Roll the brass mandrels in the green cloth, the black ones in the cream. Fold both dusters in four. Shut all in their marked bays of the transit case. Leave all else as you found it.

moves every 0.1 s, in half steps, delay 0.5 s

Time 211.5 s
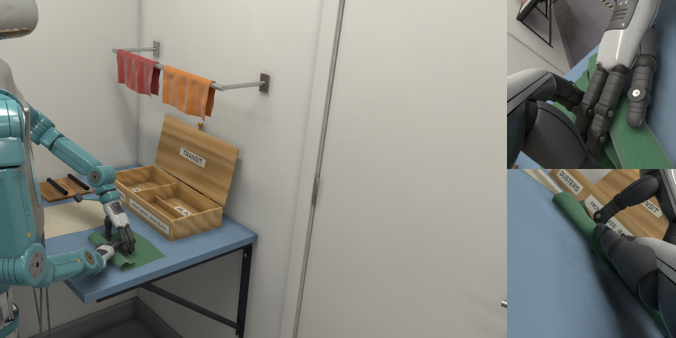C520 R409726609511590542526457586030t556604574i527644597m504654602e386659507 L413712625501600500427501569082t515502624i521405625m504405625e338636672

R500492494494502500500 L502486501m500498500
R498490495 L502484501501500503500m500502500
R495490496t499500501 L501484503m500503500
R492494493498500499500t502501498 L501484503
R489496490 L502482501
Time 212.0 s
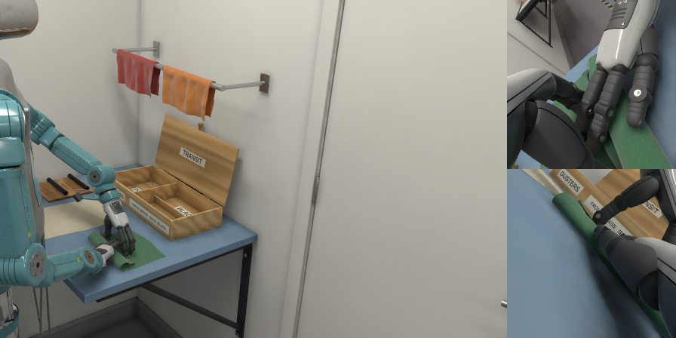C520 R409726609511591541525458587030t555603575i527644597m504654602e387659506 L413712625501600500428501569095t515508624i521398625m504397626e338636672

R487496489t502501497 L504484501
R487496489 L505484504
R487500489 L507484505
R489500490 L509486505
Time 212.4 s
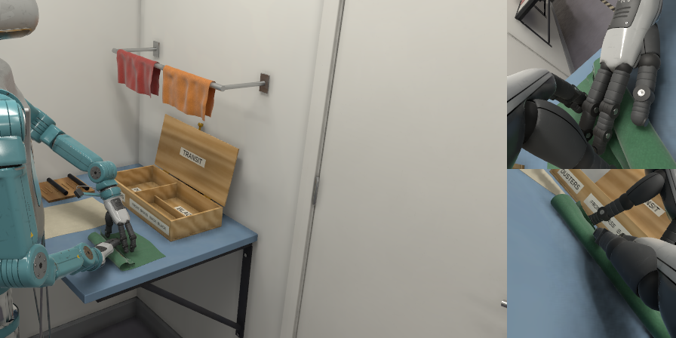C520 R409724608512592538526460588031t553602577i527644597m504654602e388659504 L413709625499600500428499569096t515510624i521398626m504395625e338635673

R489502490 L509488505
R492506493 L509490505
R493510495 L507490505
R493510495 L507492505
